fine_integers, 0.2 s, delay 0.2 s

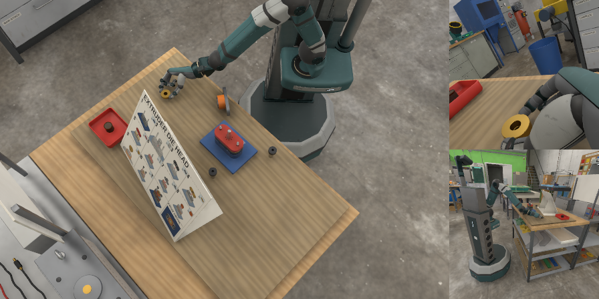R 282 -585 837, 76 -48 -44, -54 -84 -2, 20, tips 16 22 124, 15 70 125, 6 45 63. Base. Camera 1072 -354 2137, -39 0 -92, -3 100 1
28163,-58517,83709,23420,-7030,14700,1994,1589,2232,12434,1453,6971,12494,613,4480,6283,0,0,0

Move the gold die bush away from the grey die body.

28167,-58532,83480,23408,-7040,14692,492,1589,3632,12034,1709,5624,12152,615,4488,6281,18,0,-3
